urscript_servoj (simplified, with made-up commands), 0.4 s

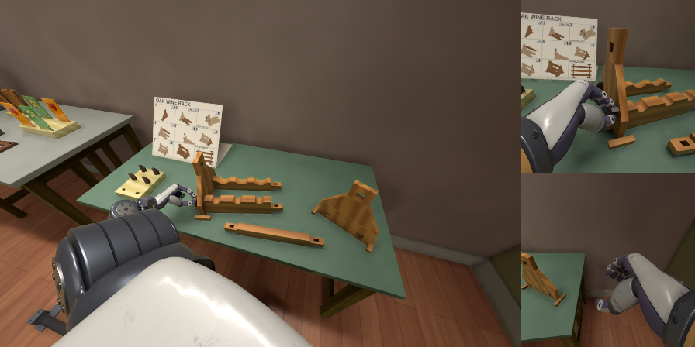R joints 14 45 16 115 74 -74 22, 529 -321 1068, 21 58 -79, 97 1 26, 53, tips 15 12 124, 21 80 126, 4 81 125, -13 81 122, -27 83 109. L joints -30 6 69 112 85 -66 -12, 265 528 868, 58 -42 -70, -74 -64 -23, 4, tips 15 -36 124, 24 -54 126, 6 -56 125, -10 -43 56, -22 -42 51. Torso joints 706. Base. Head 40 44. Camera 113 53 1421, 55 46 -69, 64 -77 0
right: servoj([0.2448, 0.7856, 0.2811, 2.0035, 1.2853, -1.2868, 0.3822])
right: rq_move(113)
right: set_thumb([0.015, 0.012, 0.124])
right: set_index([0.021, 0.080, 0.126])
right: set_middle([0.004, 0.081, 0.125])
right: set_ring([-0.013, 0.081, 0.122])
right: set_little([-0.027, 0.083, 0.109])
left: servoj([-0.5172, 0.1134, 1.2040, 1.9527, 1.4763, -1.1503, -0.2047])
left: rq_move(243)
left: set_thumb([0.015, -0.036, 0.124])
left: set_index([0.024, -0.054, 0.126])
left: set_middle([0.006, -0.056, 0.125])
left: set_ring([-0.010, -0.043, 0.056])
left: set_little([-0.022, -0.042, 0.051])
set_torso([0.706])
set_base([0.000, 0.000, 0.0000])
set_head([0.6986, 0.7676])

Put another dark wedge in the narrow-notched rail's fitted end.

right: servoj([0.2473, 0.7856, 0.2779, 2.0030, 1.2836, -1.2868, 0.3837])
right: set_index([0.021, 0.081, 0.126])
right: set_ring([-0.013, 0.082, 0.122])
right: set_little([-0.027, 0.082, 0.109])
left: servoj([-0.5434, 0.2671, 1.1371, 1.9264, 1.3483, -1.2321, 0.0812])
left: rq_move(255)
left: set_thumb([0.017, -0.055, 0.117])
left: set_index([0.022, -0.043, 0.122])
left: set_middle([0.006, -0.048, 0.121])
left: set_ring([-0.010, -0.042, 0.056])
set_base([0.000, 0.000, 0.0002])
